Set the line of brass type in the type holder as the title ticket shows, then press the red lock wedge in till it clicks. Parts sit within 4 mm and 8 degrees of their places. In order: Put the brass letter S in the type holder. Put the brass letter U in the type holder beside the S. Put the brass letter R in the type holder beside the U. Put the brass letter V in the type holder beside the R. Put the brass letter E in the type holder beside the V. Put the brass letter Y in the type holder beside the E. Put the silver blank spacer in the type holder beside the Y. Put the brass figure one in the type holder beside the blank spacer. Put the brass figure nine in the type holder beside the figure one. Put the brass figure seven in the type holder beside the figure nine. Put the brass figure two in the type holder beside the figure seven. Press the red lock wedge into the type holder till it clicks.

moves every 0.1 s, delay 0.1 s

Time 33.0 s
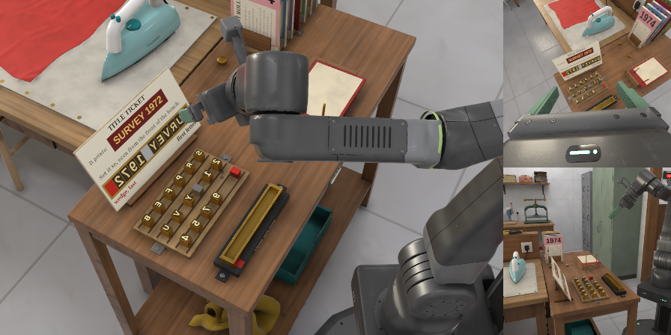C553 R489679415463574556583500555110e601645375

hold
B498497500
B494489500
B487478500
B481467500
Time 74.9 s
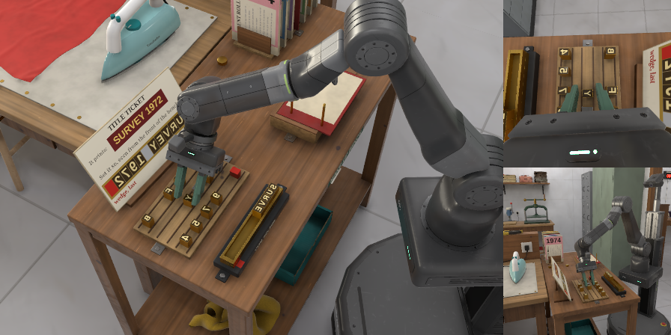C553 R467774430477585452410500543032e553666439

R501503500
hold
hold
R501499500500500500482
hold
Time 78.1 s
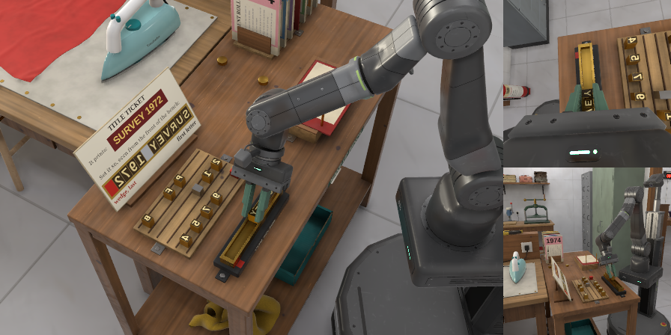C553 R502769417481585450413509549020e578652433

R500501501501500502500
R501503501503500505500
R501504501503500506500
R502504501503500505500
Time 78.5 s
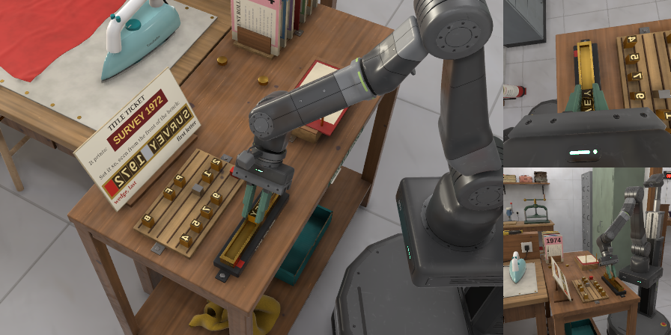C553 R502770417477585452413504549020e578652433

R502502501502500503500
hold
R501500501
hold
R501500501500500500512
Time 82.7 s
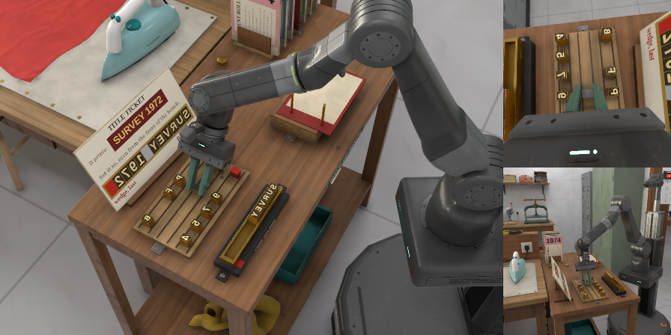C553 R471774438474585454413500550020e556665442

R514475487500499499500
R523479479499499498500
R529485473498500497500
R532491470
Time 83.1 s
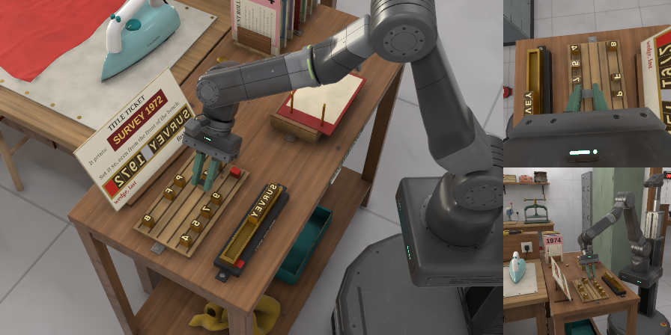C553 R477765433475585453413502549020e564659439

R533495470499500498500
R534500470499500497500
R533504472498500497500
R528508479
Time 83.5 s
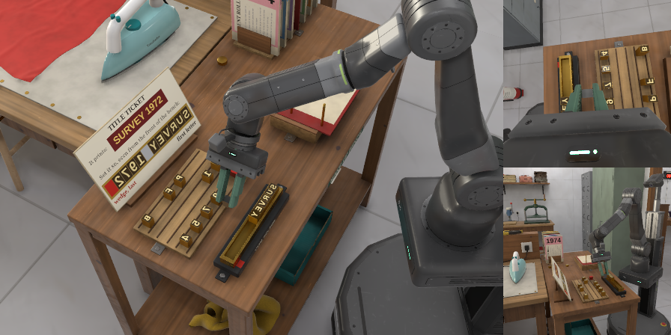C553 R491763420478585452413506550020e575653433

R520511486499500499500
R512510493
R506507498500499499500
hold
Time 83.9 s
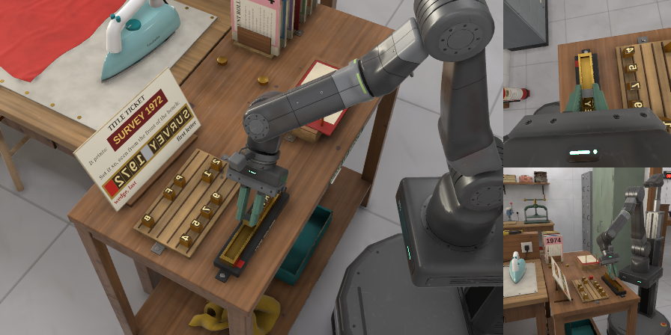C553 R500767413480585451414508550020e578652431

hold
hold
R501502501
R501504501500501500500
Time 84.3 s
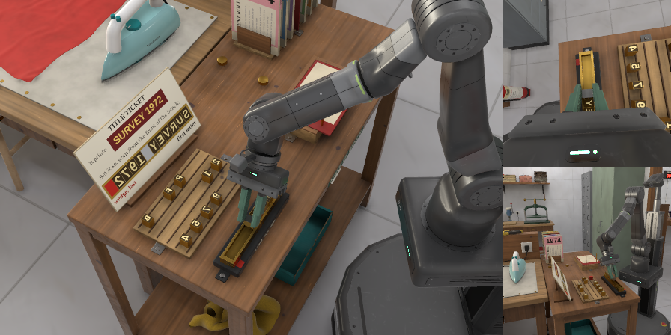C553 R500768413481585451413509549020e578652431

R500503502
R499501502
R499501501501500502500
R501503501502500505500
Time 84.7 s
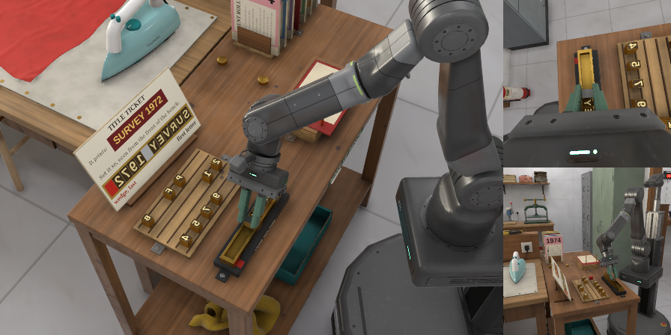C553 R500769413480585451413508549020e577652431

R502504501503500506500
R502504501503500505500
R501502501502500503500
hold
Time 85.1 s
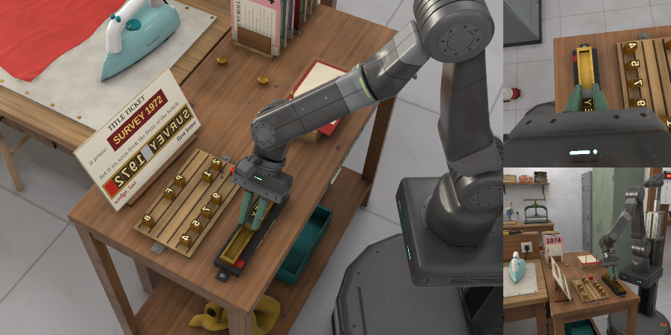C553 R501771413474585454413500550020e578652431

R501500501
hold
R501500501500500500512
hold
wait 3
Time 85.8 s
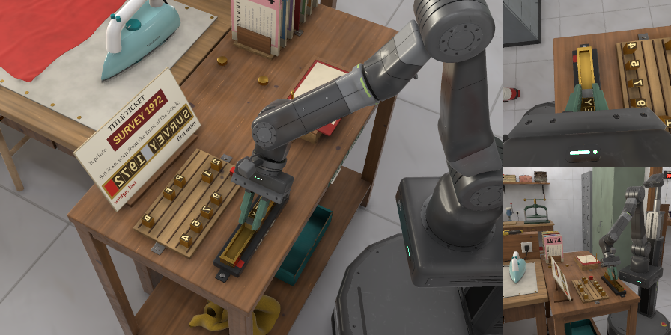C553 R501771414474585454413500550028e578652431

hold
R501498499
R501491499
R499484502
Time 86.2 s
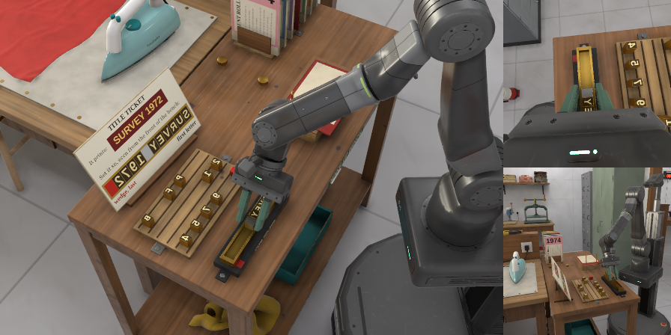C553 R501771414474585454413500550032e578652431

R491484513
R482488526
R474493537
R469497543
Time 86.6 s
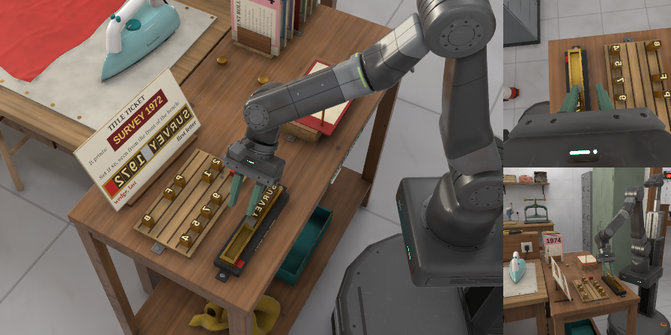C553 R495765421474585454413500550032e579651433

R467501545501499500500
R468504544
R474507537
R481510528
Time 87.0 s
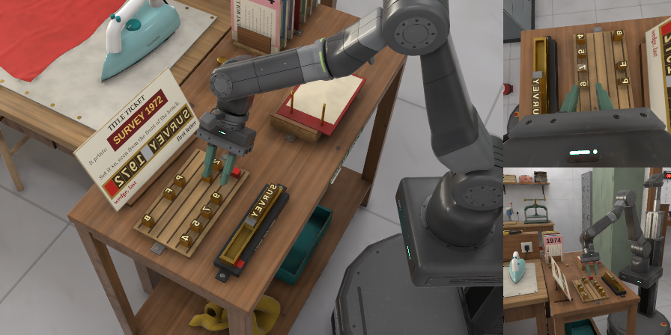C553 R481766440475585454413500549032e567657441

R489510516
R494509508
hold
hold
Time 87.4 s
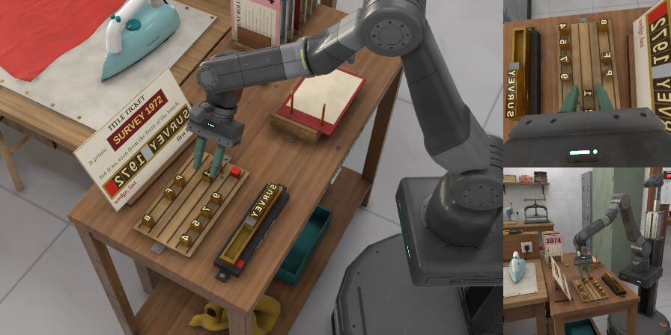C553 R476770447475585454413500549032e560662445

hold
R501508499
R501515499500501500500
R501514499
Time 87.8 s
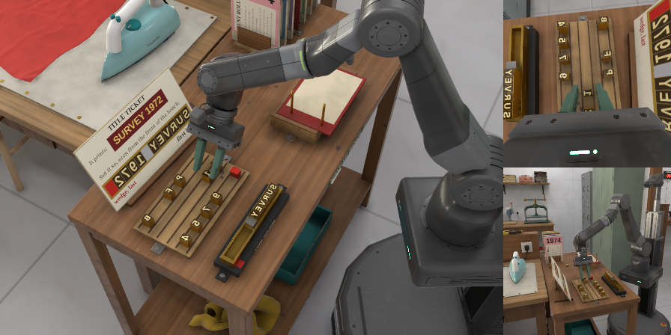C553 R476773447474585454413500549032e558663446

R501507499
R501503500
hold
hold
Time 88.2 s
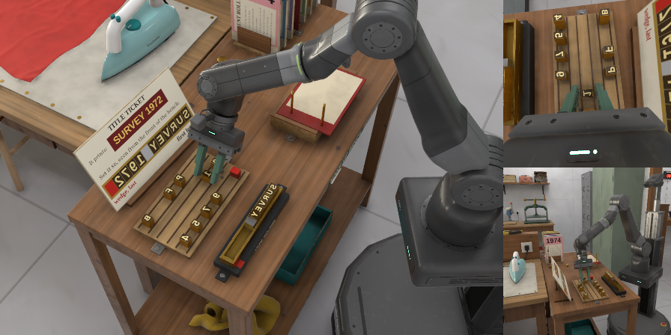C553 R476776447474585454413500550032e557664446

R501499499500500500483
hold
hold
hold
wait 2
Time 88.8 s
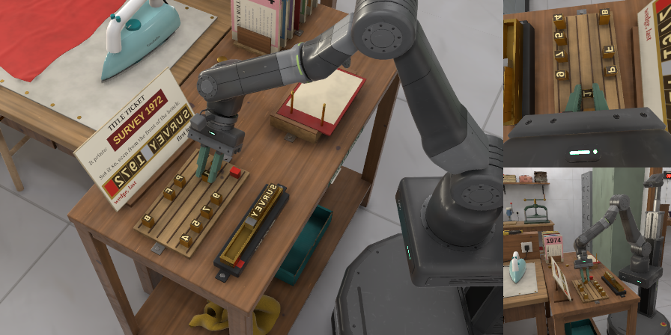C553 R476776446474585454413500550020e557664446

R500498500500500500492
R501490500
R502482498
R506476490
R510475479499500499500
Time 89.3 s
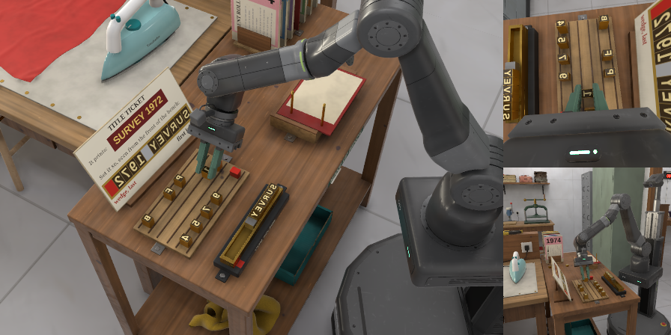C553 R477771446474585454413500550020e559663445

R516479467499500498500
R521485460499500498500
R523491456498500498500
R524495456498500498500
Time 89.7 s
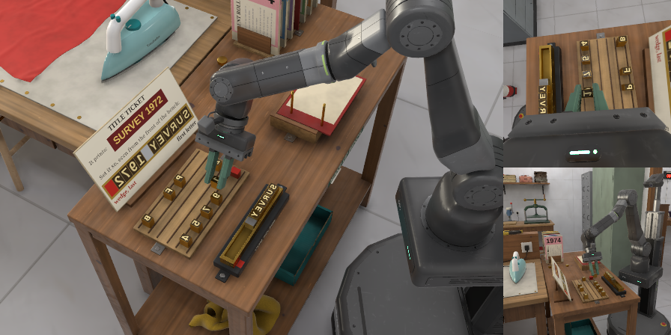C553 R484763431476585453413503550020e568657439

R524500457498499497500
R525503459
R522508468499500498500
R519510478
